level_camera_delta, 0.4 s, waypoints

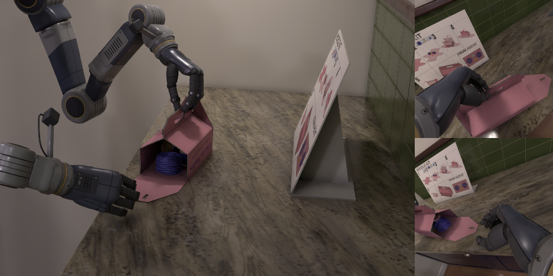R -154 515 1204, 25 53 81, 96 1 -29, 29, tips 15 25 124, 20 69 125, 4 69 125, -13 70 122, -27 71 109. L -44 425 1486, -4 95 -32, -92 9 37, 2, tips 15 -39 125, 21 -58 125, 4 -54 125, -13 -52 121, -28 -53 110. Base. Camera 1470, 1 32 95, 100 -4 0

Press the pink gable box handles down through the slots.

R500500500t500501500i500500500m500500500r500501500l500500500 L500498500500500500498t503471485i499516494m501510495r501505498l501501500 B500500500
